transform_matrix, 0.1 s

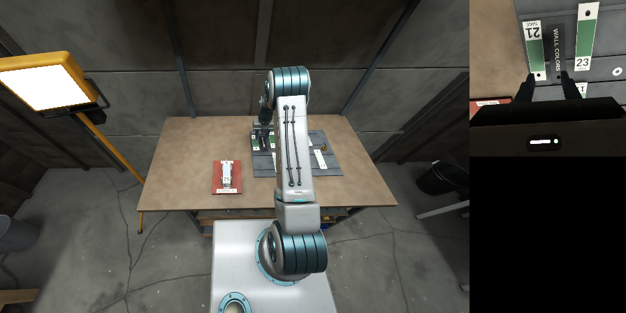R 639 -20 91, -1 0 -100, 0 -100 0, 45. Base. Camera -3 148 795, 59 -2 -81, -3 -100 0
matrix: 1.000 -0.003 -0.006 0.639 -0.003 -1.000 0.002 -0.020 -0.006 -0.002 -1.000 0.091; gripper: 0.045
base: 0.000 0.000 0.000

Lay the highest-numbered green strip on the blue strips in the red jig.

matrix: 1.000 -0.003 -0.002 0.671 -0.003 -1.000 0.000 -0.061 -0.002 0.000 -1.000 0.076
